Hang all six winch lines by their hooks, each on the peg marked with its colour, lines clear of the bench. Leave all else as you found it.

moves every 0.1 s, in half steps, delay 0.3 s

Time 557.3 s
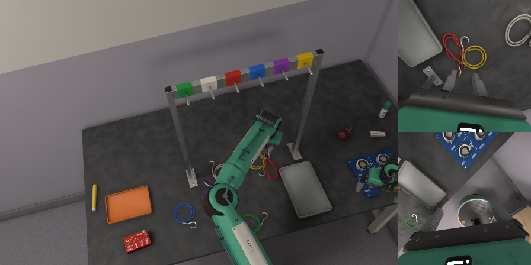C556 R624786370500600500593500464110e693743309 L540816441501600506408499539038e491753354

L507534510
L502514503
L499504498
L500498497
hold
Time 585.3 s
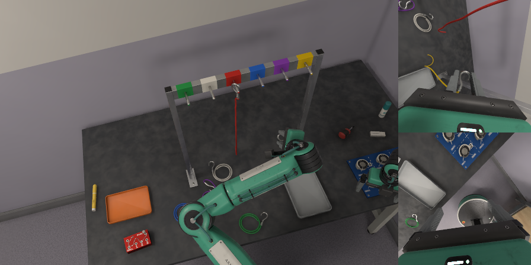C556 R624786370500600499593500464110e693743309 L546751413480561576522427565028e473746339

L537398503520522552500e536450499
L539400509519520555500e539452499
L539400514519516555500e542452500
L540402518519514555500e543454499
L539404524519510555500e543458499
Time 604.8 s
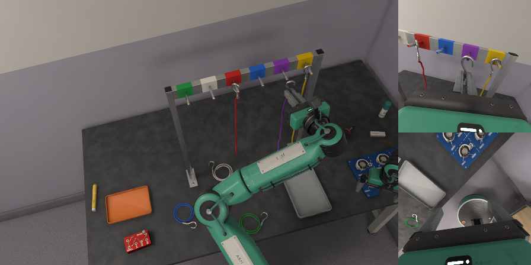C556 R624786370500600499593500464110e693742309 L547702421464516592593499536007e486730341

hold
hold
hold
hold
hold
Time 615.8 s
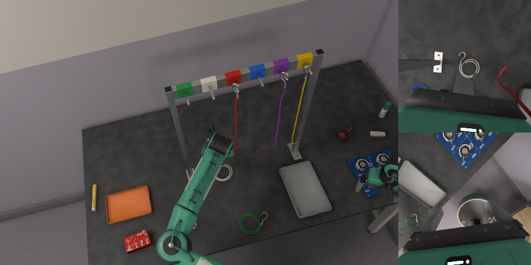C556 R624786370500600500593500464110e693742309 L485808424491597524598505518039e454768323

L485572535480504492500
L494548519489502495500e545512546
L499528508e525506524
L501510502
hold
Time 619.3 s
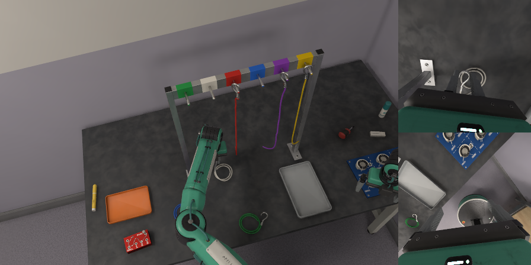C556 R624786370500600499593500464110e693742309 L484825431499600503599501514028e466769338

L526378457553496512500
L525376455553496512500
L524374454550498511500
L521372453549498510500
L520372456547498511500
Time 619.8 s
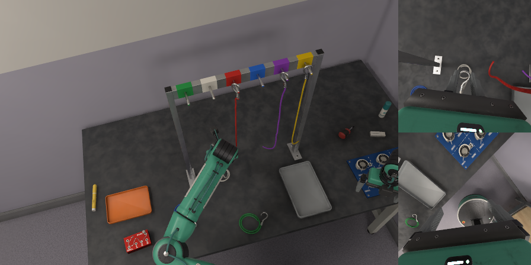C556 R624786370500600499593500464110e693742309 L490793419488588546598504518028e450770318

L518370456544498510500
L514368458543498509500
L512366462542498507500
L508364467540498508500
L506362471540498508500
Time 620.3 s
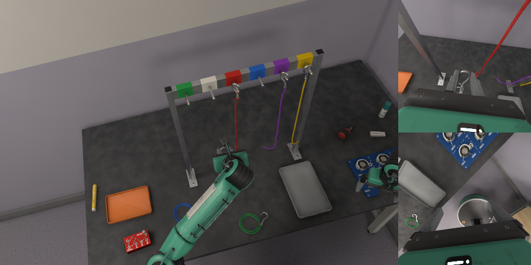C556 R624786370500600499593500464110e693742309 L495759407479559578597505522028e446773310

L501360477539498507500e509474513
L497360485536500506500e509470513
L491362501535500507500e512466516
L486372515533500506500e516466518
L484392526528500505500
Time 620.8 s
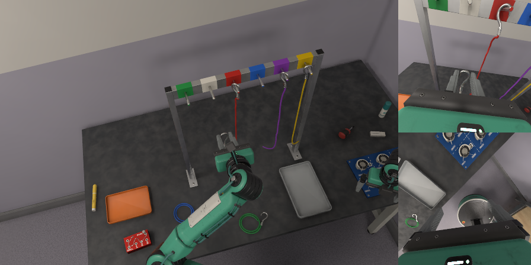C556 R624786370500600499593500464110e693742309 L496722400475525594597502525028e447769312

L485416530522500504500
L490446527514500502500
L494470519
hold
hold
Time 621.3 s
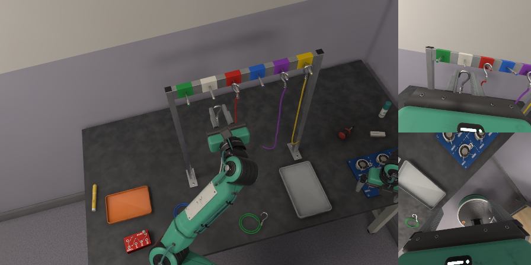C556 R624786370500600499593500464110e693742309 L492694405475501597597500525028e451760316

L502498496
hold
hold
L501496502
L502492506
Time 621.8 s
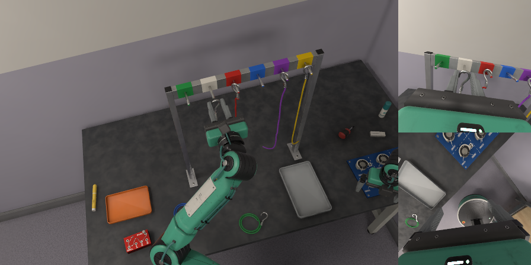C556 R624786370500600499593500464110e693742309 L492692407475500597597500525028e452759318

L498492514
L495494523
L492498530
L492498533
L494500529
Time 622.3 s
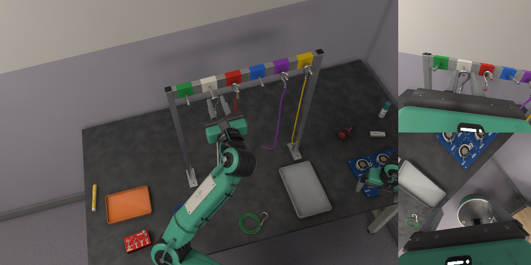C556 R624786370500600499593500464110e693742309 L491691410475500597597500525028e452758318

L495502521
L498504511
L500504503501500502516
L502502499
hold
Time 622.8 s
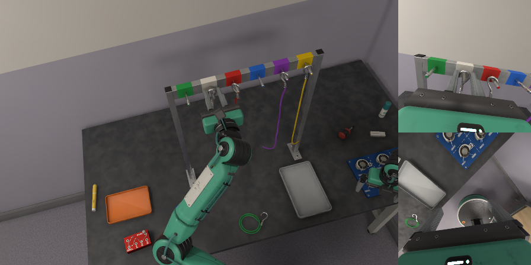C556 R624786370500600499593500464110e693742309 L489692418475500597597500525028e454758320

hold
hold
hold
hold
hold
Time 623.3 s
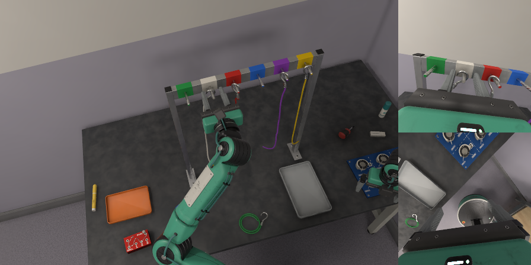C556 R624786370500600499593500464110e693742309 L489693419475499597597500525044e453758320

hold
hold
hold
hold
hold
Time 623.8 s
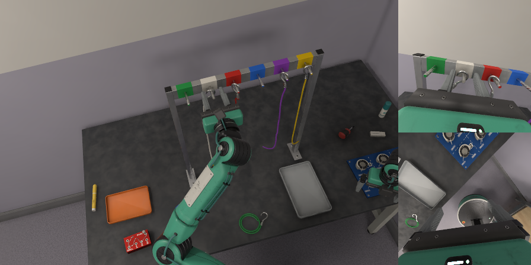C556 R624786370500600499593500464110e693742309 L489693419475499597597500525044e453758320

hold
hold
hold
hold
hold
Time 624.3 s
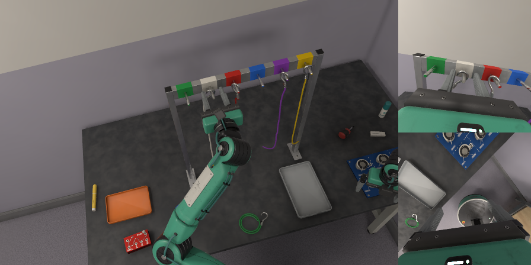C556 R624786370500600499593500464110e693742309 L489693419475499597597500525044e453758320

hold
hold
hold
hold
hold
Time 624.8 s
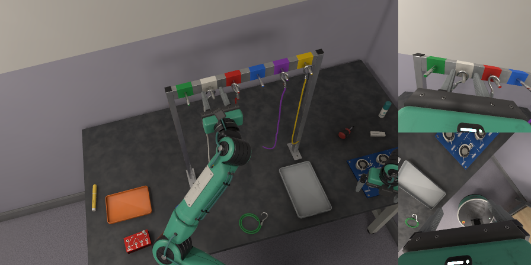C556 R624786370500600499593500464110e693742309 L489693419475499597597500525044e453758320

hold
hold
hold
hold
hold
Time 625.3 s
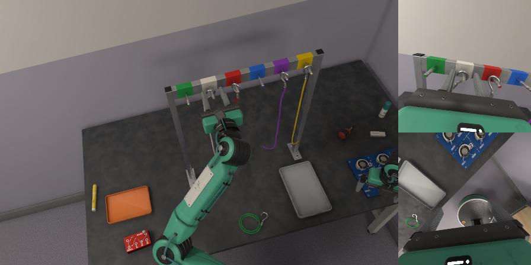C556 R624786370500600499593500464110e693742309 L489693419475499597597500525044e453758320

hold
hold
hold
hold
hold
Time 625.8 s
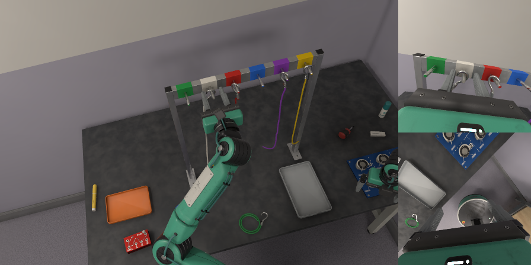C556 R624786370500600499593500464110e693742309 L489693419475499597597500525044e453758320

hold
hold
hold
hold
hold
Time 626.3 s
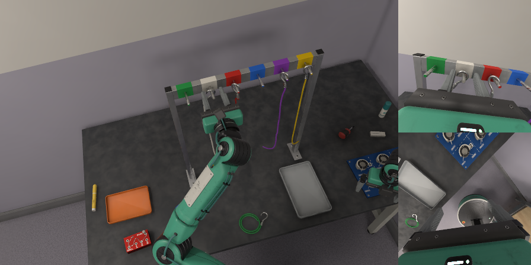C556 R624786370500600499593500464110e693742309 L489693419475499597597500525044e453758320

hold
hold
hold
hold
hold
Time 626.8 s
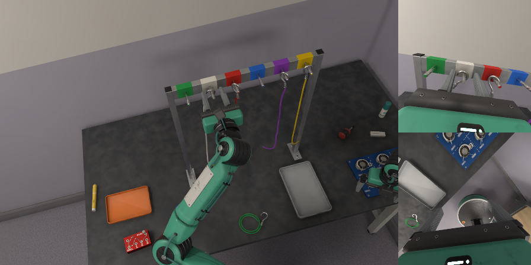C556 R624786370500600499593500464110e693742309 L489693419475499597597500525044e453758320

hold
hold
hold
hold
L504498482
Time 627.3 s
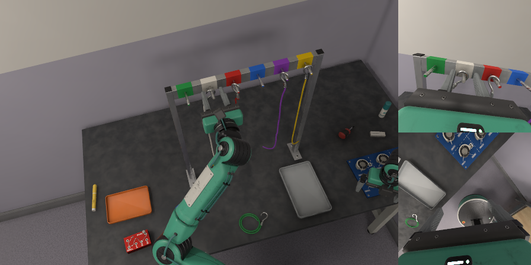C556 R624786370500600499593500464110e693742309 L489693419475499597597500525044e453758320

L511500463497500500500
L520516439493500500500
L529538423484500502500
L534574427471500504500
L539606441459502505500
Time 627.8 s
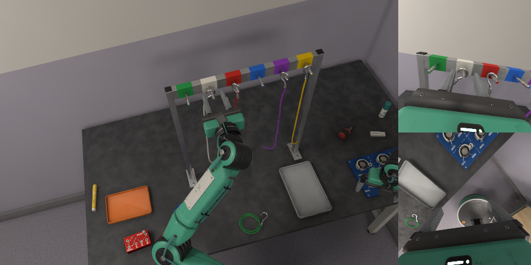C556 R624786370500600499593500464110e693742309 L491694414475501597597501525044e453759319

L539624455455502505500
L539630462453504504497e493510490
L539630465453506504500
L539628465453506504500
L538630468453508504500
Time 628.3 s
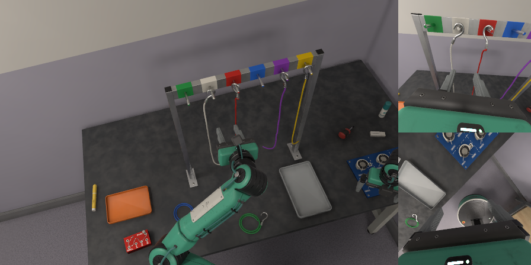C556 R624786370500600499593500464110e693742309 L500719399476529592597512522044e450763316

L540628469455510502500
L540628469456510500500
L540628469456510500500
L540626469456512500500
L540624469456514500500
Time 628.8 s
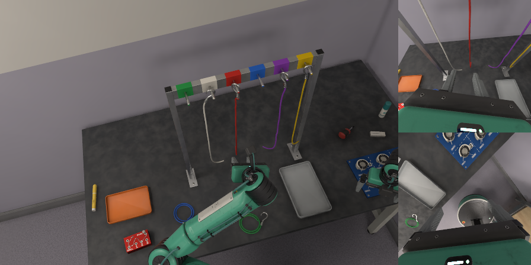C556 R624786370500600499593500464110e693742309 L510754391480564575597521508041e449767315

L540624469456514497500
L540624469458514496500e507502510
L540624469458514496500e510498515
L540622469458516496500e512500521
L538620471458516493500e515504524
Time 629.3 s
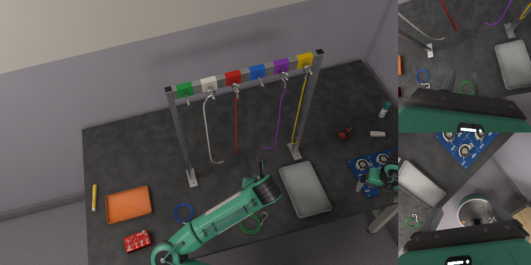C556 R624786370500600499593500464110e693742309 L521789383488588545597519488041e449770316

L536616472460516492500e518502529
L529604475465514493500
L521586481473510492500
L512558489485506496500
L505532494
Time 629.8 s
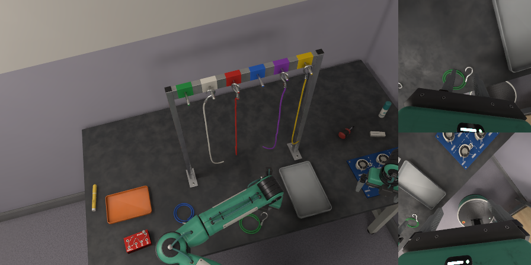C556 R624786370500600499593500464110e693742309 L530822376496599510595506469041e452770321

L502512496
hold
hold
hold
hold
